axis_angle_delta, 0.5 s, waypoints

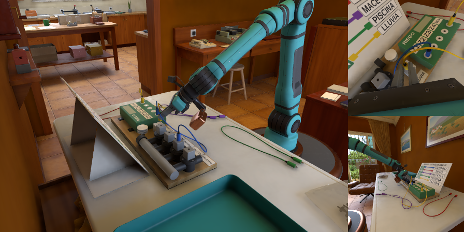R 786 124 103, 64 -32 -70, -44 -90 1, 12. Camera 980 999 558, -24 -86 -46, -96 27 -1

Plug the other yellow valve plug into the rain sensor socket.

position: 0.6 -0.4 -1.7; rotation: -0.56 -0.83 -0.03 0.1; gripper: 0.0
